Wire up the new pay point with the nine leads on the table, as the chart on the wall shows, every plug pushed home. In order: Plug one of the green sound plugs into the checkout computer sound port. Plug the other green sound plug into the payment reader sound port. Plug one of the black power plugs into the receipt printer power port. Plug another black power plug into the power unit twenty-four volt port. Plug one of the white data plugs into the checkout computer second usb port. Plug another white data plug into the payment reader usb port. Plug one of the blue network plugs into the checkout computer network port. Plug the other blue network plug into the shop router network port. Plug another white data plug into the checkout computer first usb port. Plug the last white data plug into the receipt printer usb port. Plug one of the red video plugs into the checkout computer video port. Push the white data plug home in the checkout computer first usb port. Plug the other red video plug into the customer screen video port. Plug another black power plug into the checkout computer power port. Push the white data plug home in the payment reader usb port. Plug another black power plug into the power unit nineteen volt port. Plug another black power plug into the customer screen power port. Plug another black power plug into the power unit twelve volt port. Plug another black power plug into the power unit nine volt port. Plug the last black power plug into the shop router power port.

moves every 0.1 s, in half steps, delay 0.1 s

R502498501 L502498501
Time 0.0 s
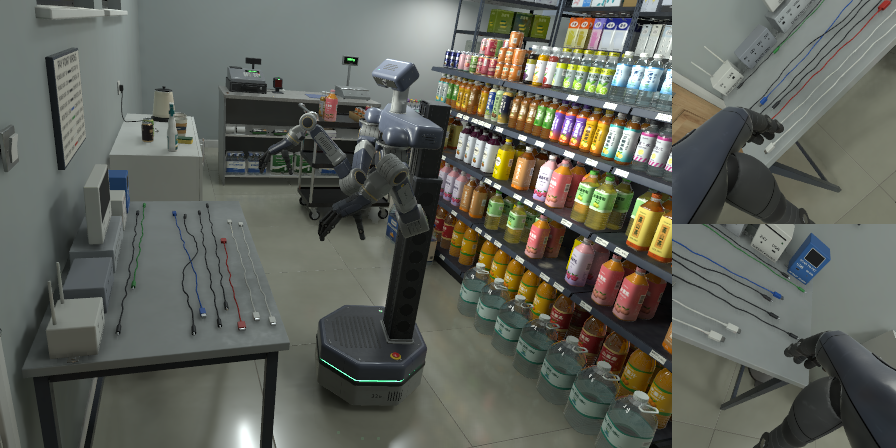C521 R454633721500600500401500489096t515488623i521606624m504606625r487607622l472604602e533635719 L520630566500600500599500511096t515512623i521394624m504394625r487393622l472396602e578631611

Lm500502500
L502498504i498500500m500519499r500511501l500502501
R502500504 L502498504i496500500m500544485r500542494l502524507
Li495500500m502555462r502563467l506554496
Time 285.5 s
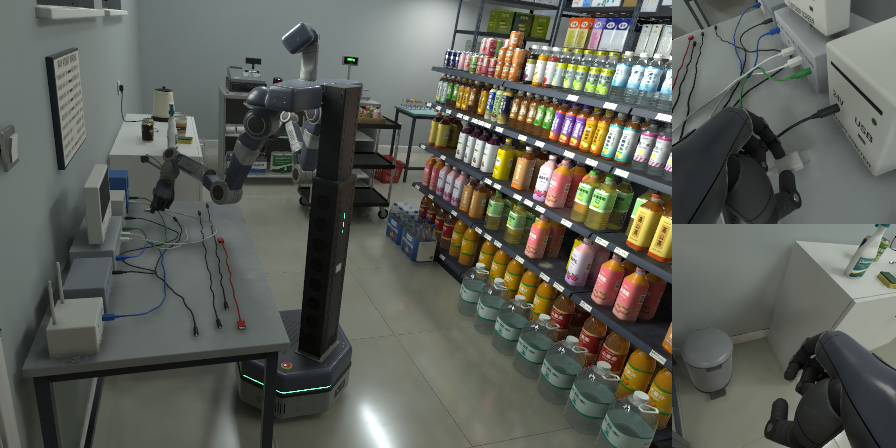C521 R420644817484594470411500546012t518528606i518566608m507543574r490540566l478540560e481648774 L342674679466593484465504594005t518467606i518440608m506455563r489457556l478458551e414644673

L502498497t500492496i502509495
L498500496500502500500
L478504489503506500500
L457506481504510501500
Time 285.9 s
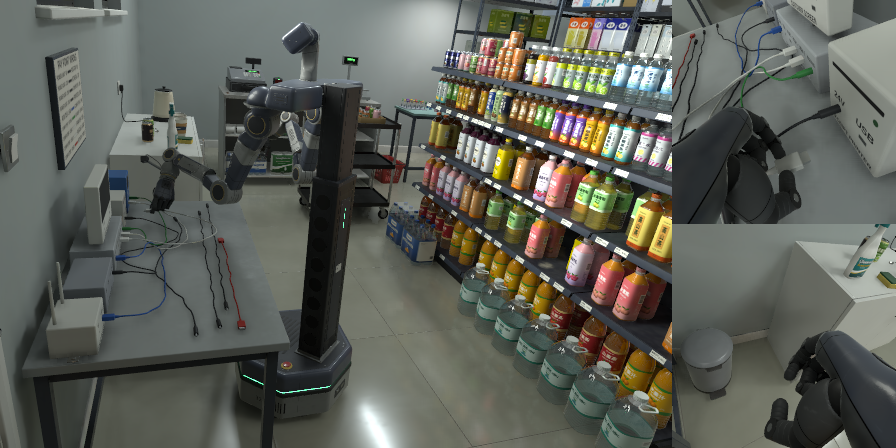C521 R421644816484594470411500546012t518528606i518566608m507543574r490540566l478540560e481648774 L341674678466593484466503594005t518467606i518440608m506455563r490457556l478458551e414643673

L451506479504510501500
L457504481503508500500t500491496
L466502485t501489495i502511494
L477500491t501490495
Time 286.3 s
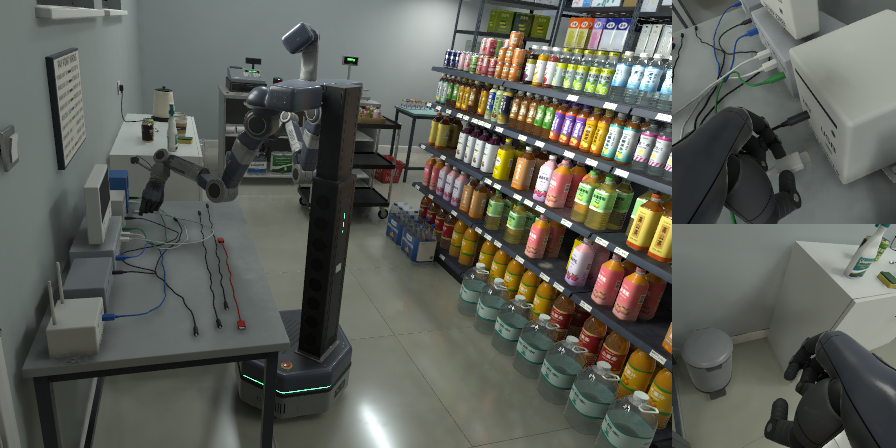C521 R420644816484594470411500546012t518528606i518566608m507543574r490540566l478540560e481648774 L331676674466593489472501596005t518467606i519440608m506455563r490457556l478458551e409641672

L489498495t500492496i501509495
hold
hold
hold
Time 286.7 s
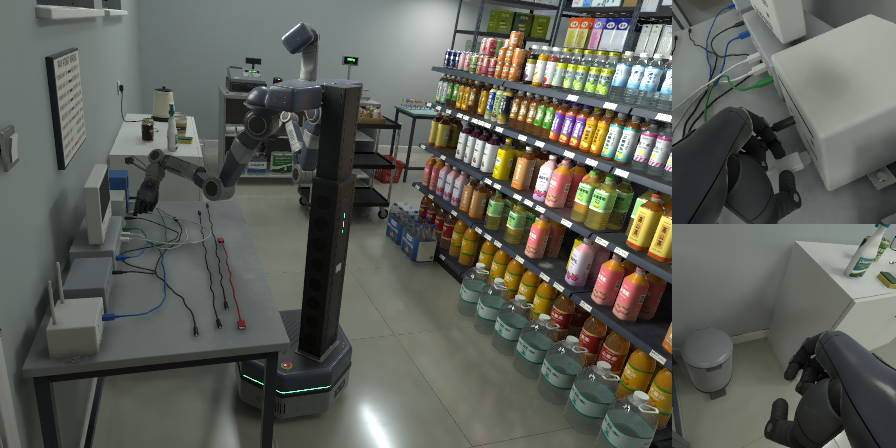C521 R420644816484594470411500546012t518528606i518566608m507543574r490540566l478540560e481648774 L328676673465593489472501596005t518467606i518440608m506455563r490457556l478458551e408640673

hold
L500498500
L497498500500498500500
L497498500
L497500498
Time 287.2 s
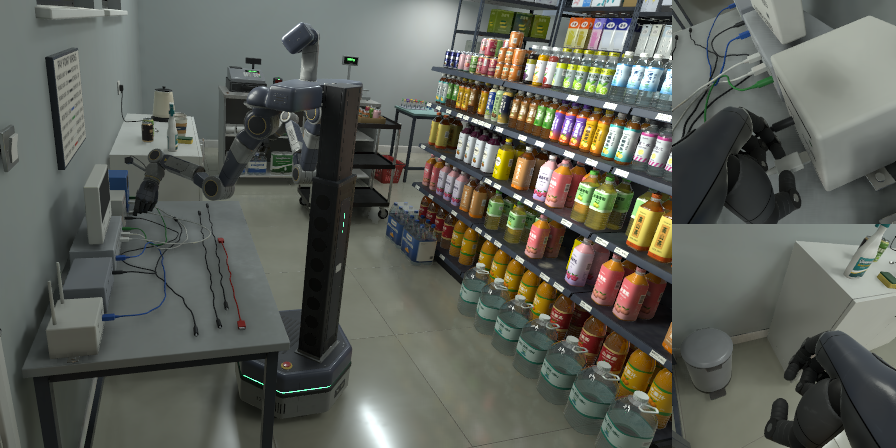C521 R420644816484594470411500546012t518528606i518566608m507543574r490540566l478540560e481648774 L328676674466593488471501596005t518467606i518440608m506455563r490457556l478458551e407640673

L497500498
L497498498
L495498496
L494498498
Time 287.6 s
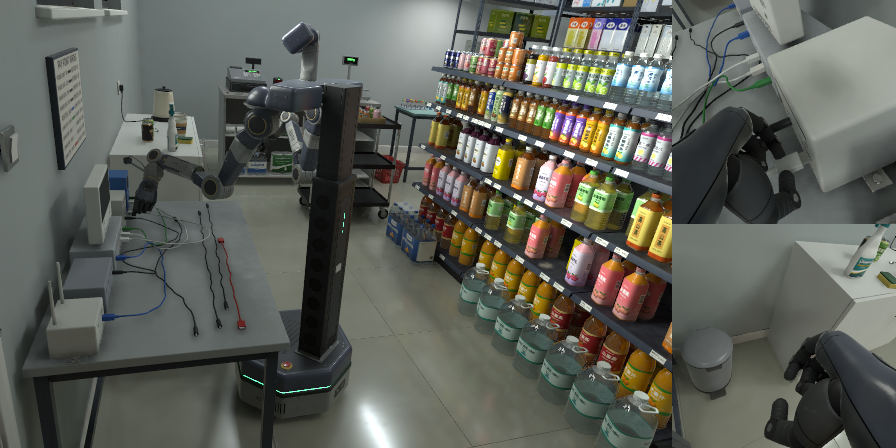C521 R421644816484594470411500546012t518528606i518566608m507543574r490540566l478540560e481648774 L327676673466593488471501596005t518467606i518440608m506455563r490457556l478458551e406639673

L492498497t501490496i502511494
L491500496t502488495i503512493
Lt503486493i503514491
Lt503485492i503516490
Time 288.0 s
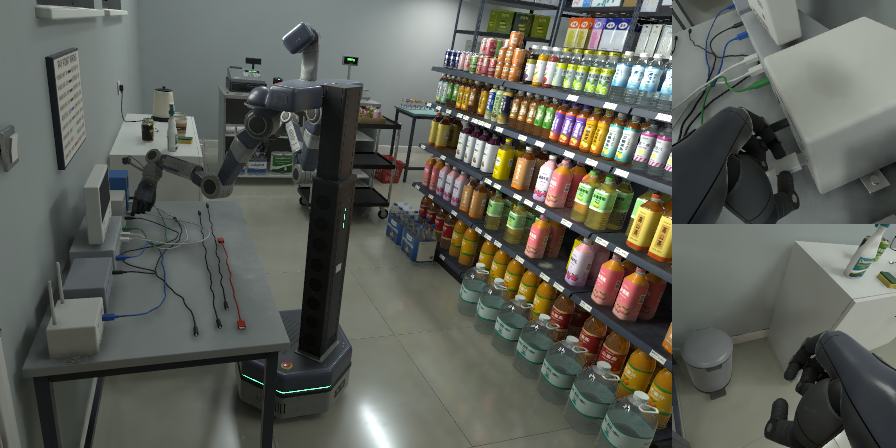C521 R421644817484594470411500546012t518528606i518566608m507543574r490540566l478540560e481648774 L326676673466593488471501596004t517467606i520440608m506455563r490457556l478458551e406639673

Lt504483491i502518489
Lt504482490i502518488
Lt505479488i504521486
L493496500t506477486i505522484
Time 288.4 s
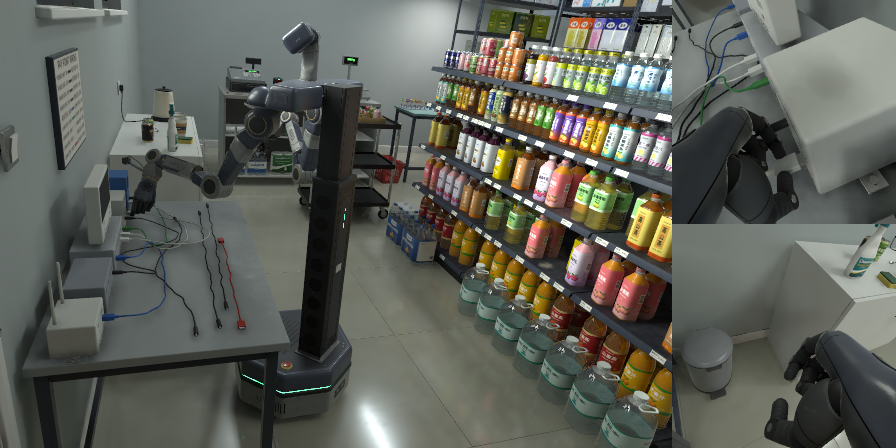C521 R421644817484594470411500546012t518528606i518566608m507543574r490540566l478540560e481648774 L326676673466593488471501596005t516467606i519439608m506455563r490457556l478458551e406639673

L490496500t506475485i505524483
L487496498
L485496497t505475484
L484496498
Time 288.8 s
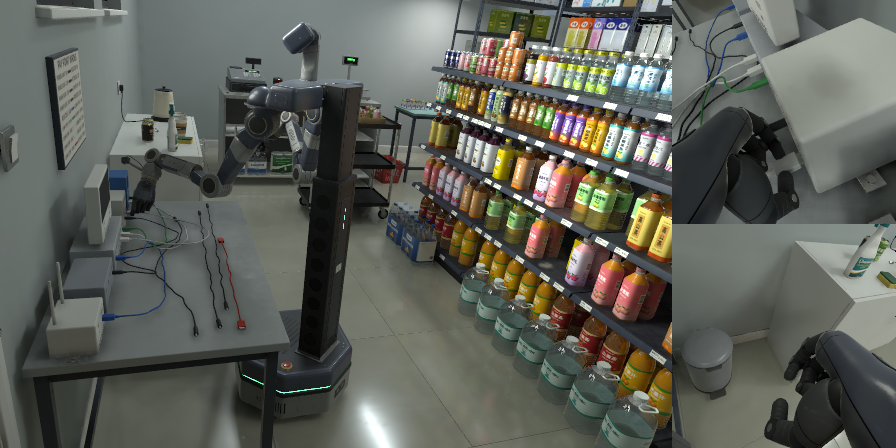C521 R421644817484594470411500546012t518528606i518566608m507543574r490540566l478540560e481648774 L325676673466593488471502596005t516467606i518439608m506455563r490457556l478458551e404638674

L482496497
L480496498
L482496497
L484496498
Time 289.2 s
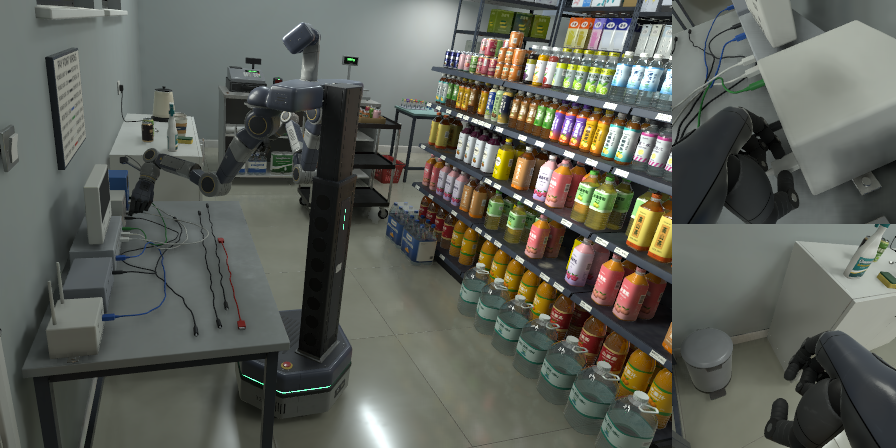C521 R421644816484594470411500546012t518528606i518566608m507543574r490540566l478540560e481648774 L324676673466593488470502595004t516466606i518439608m506455563r490457556l478458551e403637674

L482496497
hold
hold
hold
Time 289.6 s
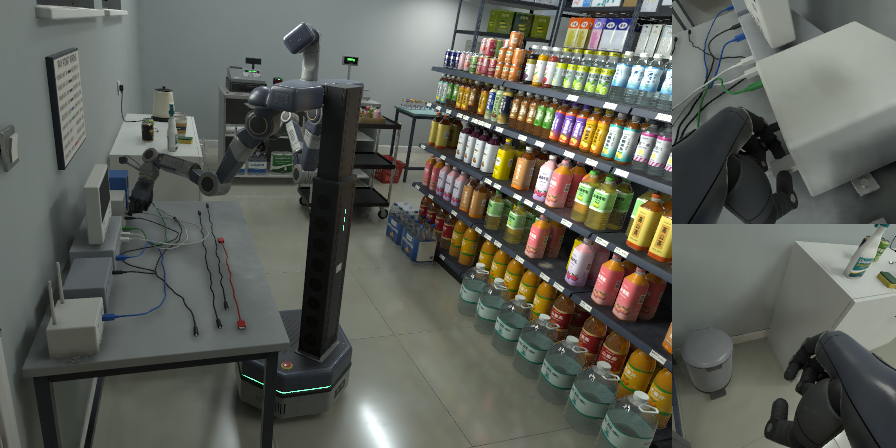C521 R421644817484594470411500546012t518528606i518566608m507543574r490540566l478540560e481648774 L323675673466593488470502595004t516466606i518439609m506455563r490457556l478458551e403637674

hold
L496498499
L502498501
L506500502
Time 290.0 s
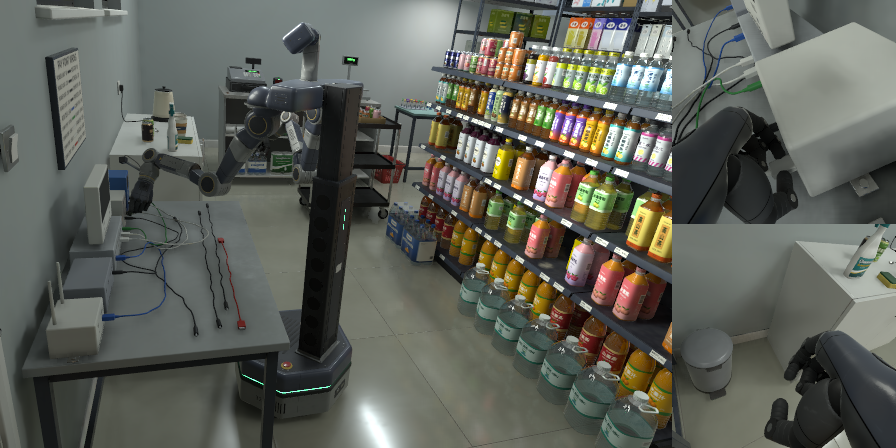C521 R420644816484594470411500546012t518528606i518566608m507543574r490540566l478540560e480648774 L323675673465593488471501596004t516466606i518439609m506455563r490457556l478458551e404638674

L508500503
hold
hold
hold
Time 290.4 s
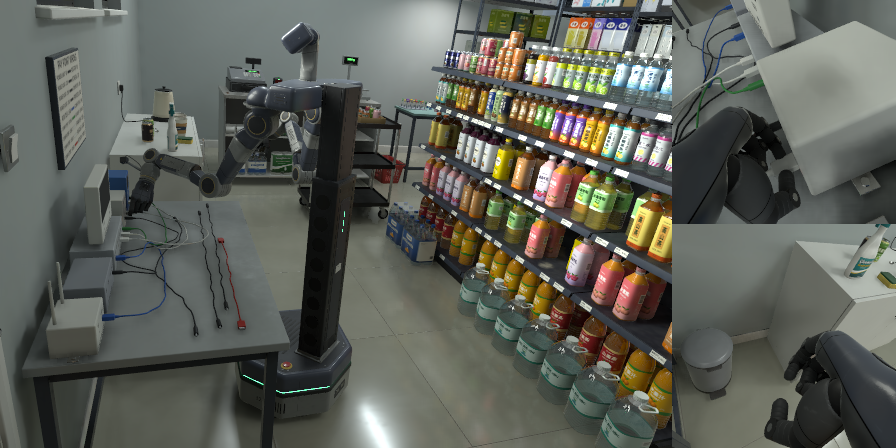C521 R420644816484594470411500546012t518528606i518566608m507543574r490540566l478540560e481648773 L324676673465593489471501596004t518467607i518440609m506455563r490457556l478458551e404638674

hold
Lt502475483
hold
hold
